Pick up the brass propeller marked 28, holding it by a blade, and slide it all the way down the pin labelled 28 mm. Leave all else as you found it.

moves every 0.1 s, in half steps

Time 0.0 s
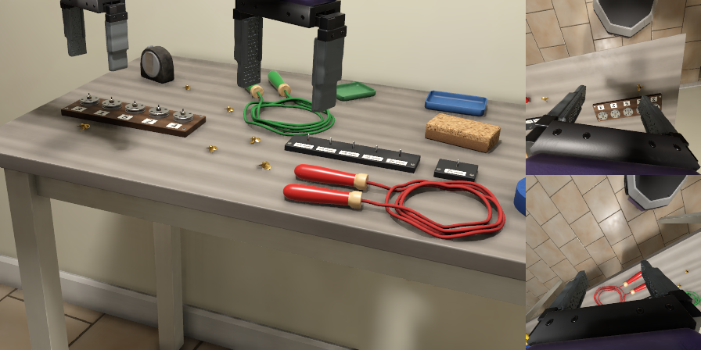C526 R509567426500600500427500568094e427495417 L441583509500600500426500568094e361524534

hold
B503500494
B510500479
B518499463
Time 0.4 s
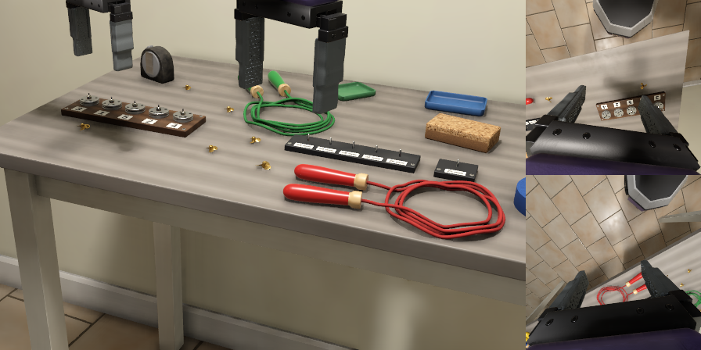C526 R510566422500600500429500570094e428495417 L445583508501600500429501570094e364524535

R504504500 L506502501 B521499455
R505504498 B518499462
B511500478
hold
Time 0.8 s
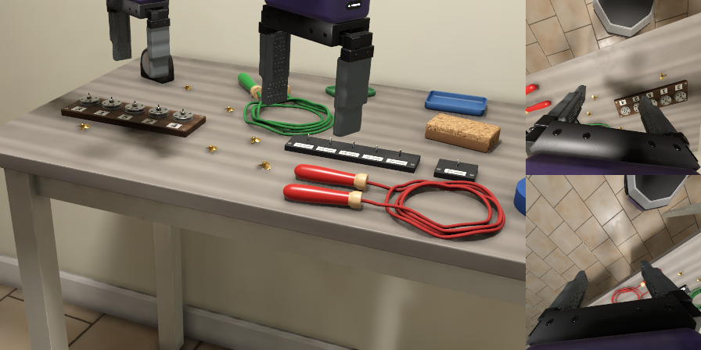C526 R515567413500600500436500577094e432495415 L458584504500600500436500577094e381524539

R493494501 L491496500 B501500499
B501500498
B502500495
B503500493
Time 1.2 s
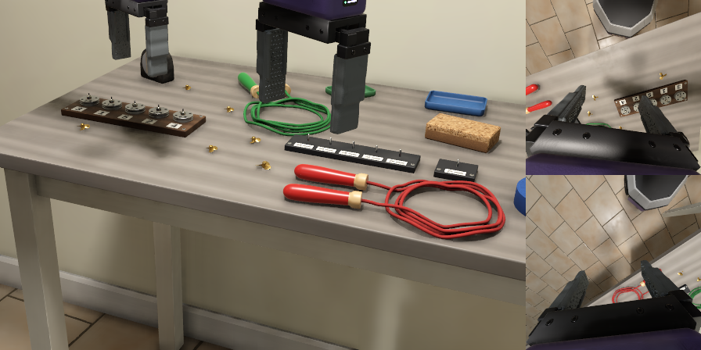C526 R515567412500600500436500577094e432495415 L458583504500600500436500577094e382524540

B504500491
B504500490
B505500489
B506500488
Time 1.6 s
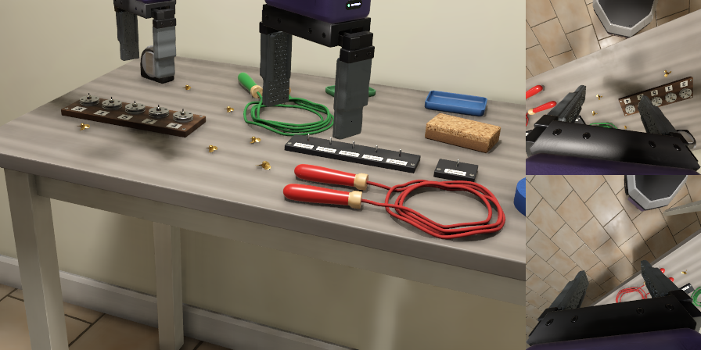C526 R515566409500600500439500579094e433495414 L461583502500600500439500579094e386524541

B507500487
B507500486
B507500485
B507500483
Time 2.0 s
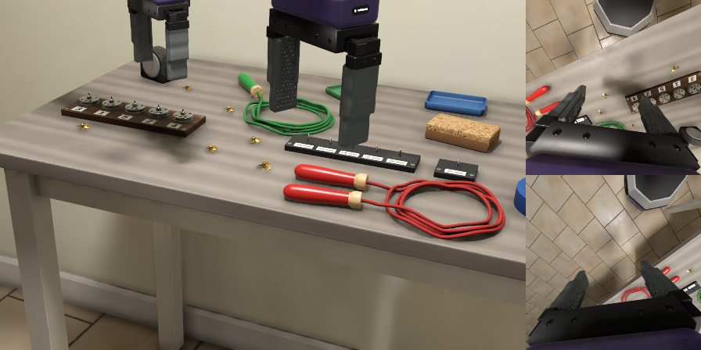C526 R516567405500600500442500582094e434495414 L466583500500600500442500581094e393524542

B508500483
B509500482
B509500482
B509500481
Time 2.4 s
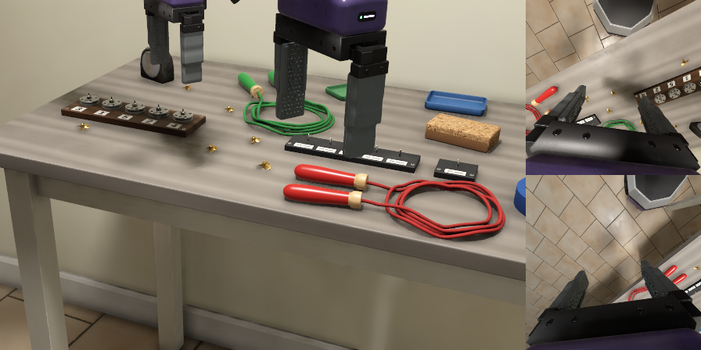C526 R517567400500600500446500584094e436495412 L473583497500600500446500584094e401524542

B509500482
B509500482
B508500482
B508500481
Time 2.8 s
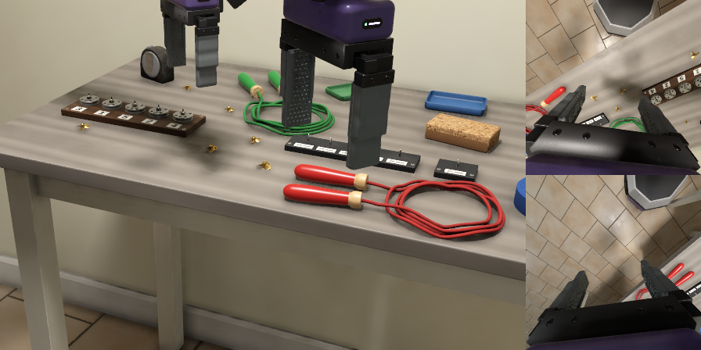C526 R518567395500600500450500587094e437495411 L478583494500600500450500587094e409524543

B509500482
B509500483
B508500484
B507500484
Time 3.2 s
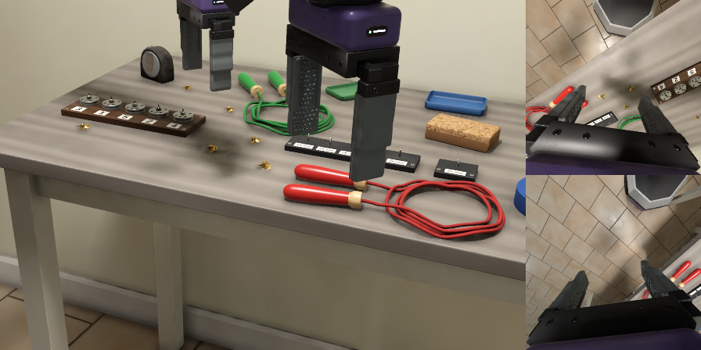C526 R519567389500600500455500589094e439495410 L484583491500600500455500589094e417524543

B507500485
B507500486
B506500487
B505500488
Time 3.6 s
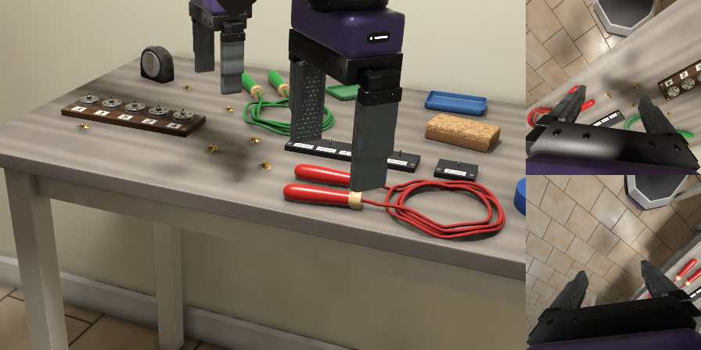C526 R519567384500600500459500591094e440495409 L488583488500600500459500591094e424524542

B505500490
B504500492
B504500493
B503500494
